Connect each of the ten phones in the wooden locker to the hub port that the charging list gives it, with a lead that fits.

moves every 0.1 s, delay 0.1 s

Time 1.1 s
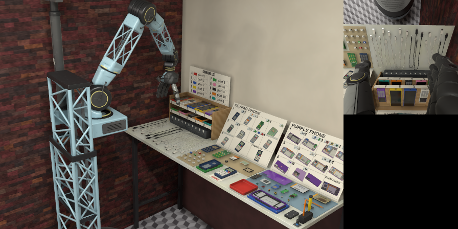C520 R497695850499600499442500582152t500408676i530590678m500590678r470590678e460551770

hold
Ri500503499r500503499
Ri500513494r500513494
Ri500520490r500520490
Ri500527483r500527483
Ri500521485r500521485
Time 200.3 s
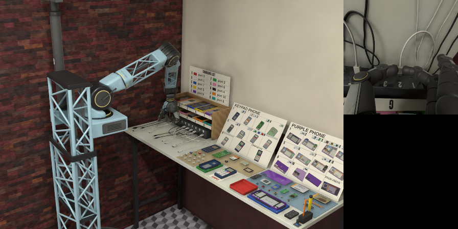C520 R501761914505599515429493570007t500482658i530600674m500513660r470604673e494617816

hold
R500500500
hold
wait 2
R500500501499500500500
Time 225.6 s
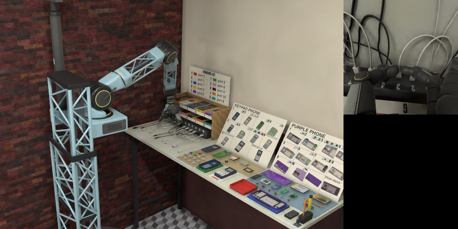C520 R506763907514598510432502573004t500484657i530625657m500512660r470625657e490613818

Rt500499501i500501499m500501501r500501500
Rt500500502
Rm500505503
Rm500502501
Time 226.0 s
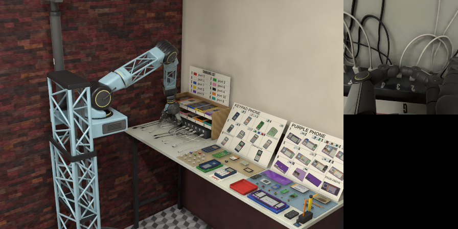C520 R506763907514598510432502573002t500485658i530624658m500511659r470624658e490613818

hold
R500499500500499500500t500500499
R501498502499498500500
R501498503
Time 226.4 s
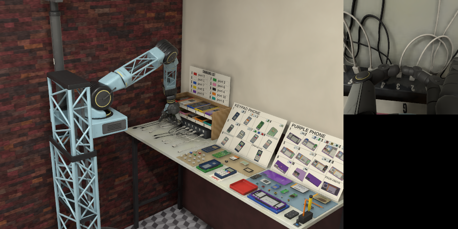C520 R506763907514598510431502572003t500486658i530625657m500512660r470624657e490614818

R502499504
R503499505
R505499506t500501500
R505499506
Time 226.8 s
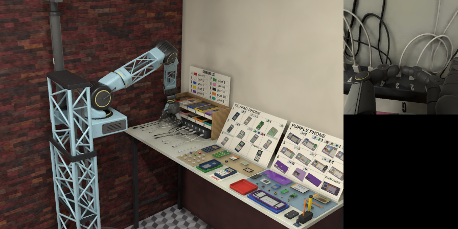C520 R507763907514599509431503572004t500485658i530625657m500512660r470624657e491614818

R506499507
R505500506
R506499506
R508499507t500501501
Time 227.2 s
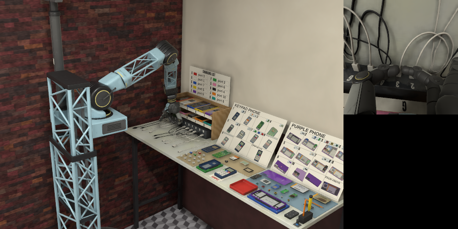C520 R507763908514599509431503572003t500486657i530625657m500512660r470624657e491615818

R509499508
R500500501500500500500
hold
R500501501500499500500
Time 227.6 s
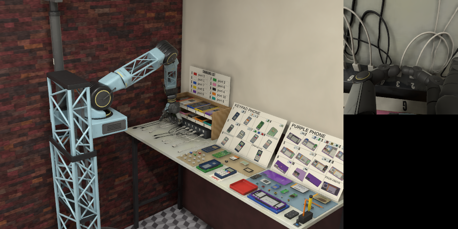C520 R507763908514599509431503572002t500486658i530625657m500512660r470624657e490614819

R501500501
hold
hold
R501499502501499499500t500499500
R500499501t500498500m500502500
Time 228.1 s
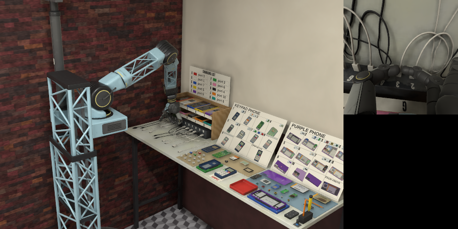C520 R507763908514599509431503572002t500486658i530625657m500512660r470624657e490614819

R498496500t500494500m500505500
R495492497t500489500m500508500
R485487490500501501500t500490500m500507500
R475484484499505501500t500495500
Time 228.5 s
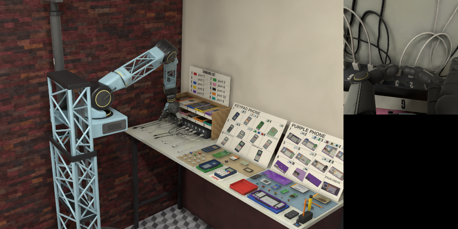C520 R506761908515598510430503572015t500479658i530625657m500518660r470624657e489610818

R461484480498517501500t500499500
R452485478497529502500e467468512
R445487477496536501500t500501500e461470516
R445489476496538501500
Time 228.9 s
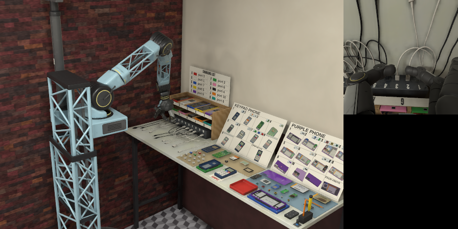C520 R490755900515599505452503588021t500476658i530625657m500521660r470625657e477597821

R442491476496538500500
R439492475496538499500
R436494473495535498500
R435496472496527498500e457484514
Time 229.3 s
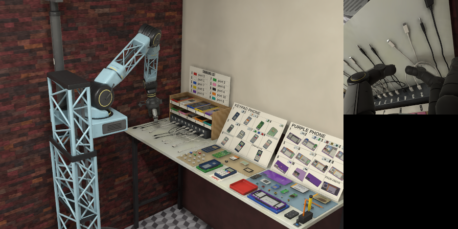C520 R467751890515599492503507600020t500477658i530625657m500521660r470625657e458588829

R437498473497517498500e462486511
R444501474498508499500
R455505477
R469511479
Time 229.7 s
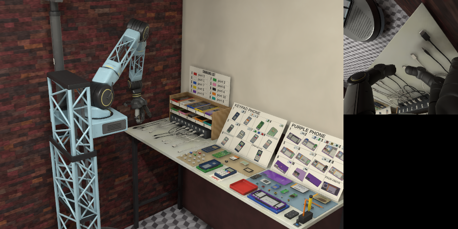C520 R446750881516598486524510597020t500477658i530625657m500521660r470625657e447583832

R482512484
R494511490
R502507497
R504504499
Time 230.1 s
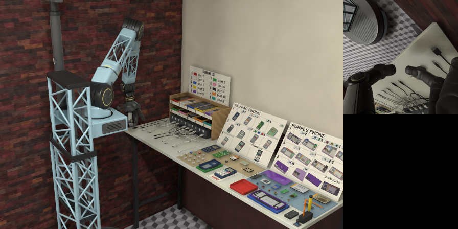C520 R437755875516598486524510597020t500477658i530625657m500521660r470625657e441584835

R503502499
hold
hold
R500501500
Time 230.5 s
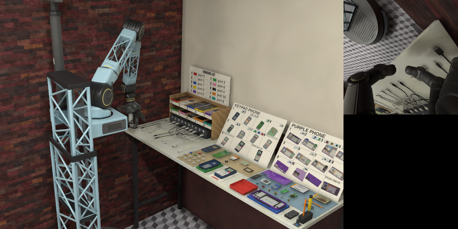C520 R438756874515598485524511597020t500477658i530625657m500521660r470625657e442584835

hold
R500500500
hold
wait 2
R499509502501501501500
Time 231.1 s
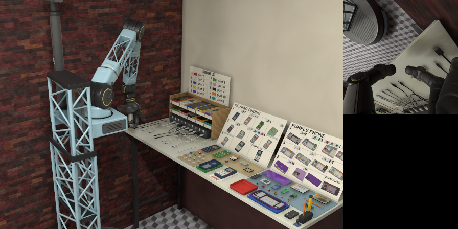C520 R438756874515598485524511597020t500477658i530625657m500521660r470625657e442584835

R499518504
R499521504500501501500
R500516502
R500510499
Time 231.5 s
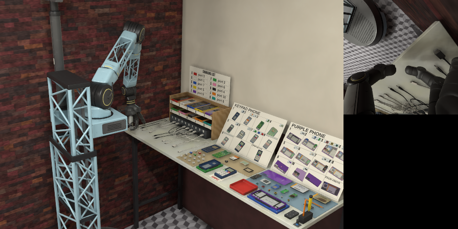C520 R437762876514598485525511596020t500477658i530625657m500521660r470625657e442590839

R501506499
R501503497
R502502492
R503500487
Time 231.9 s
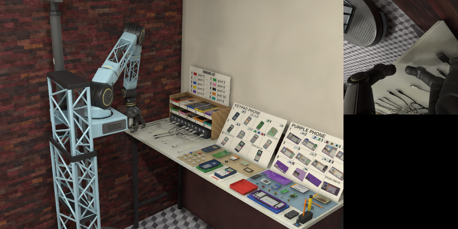C520 R438765875514598485525511596020t500477658i530625657m500521660r470625657e442591840

R504500484e503495495
R505500482
R506500480
R506499479
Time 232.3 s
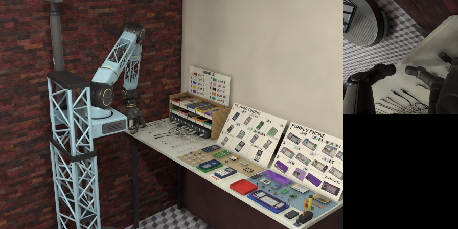C520 R439765869514598486525510596020t500477658i530625657m500521660r470625657e442589838

R505500478
R506500479
R506500479
R505500481
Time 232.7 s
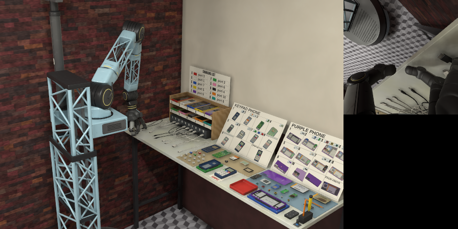C520 R442765860514598486525510596020t500477658i530626656m500521660r470625657e441586836

R505500483
R504500486
R503500489
R502500493i500499501
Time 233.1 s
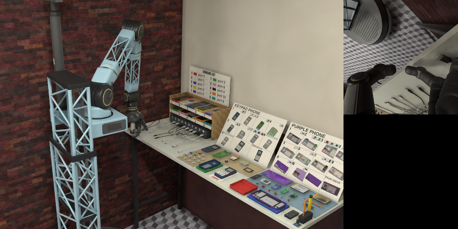C520 R443765854514598486525510596020t500477658i530626656m500521660r470625657e440585836

Ri500499500
hold
Ri500499501
hold
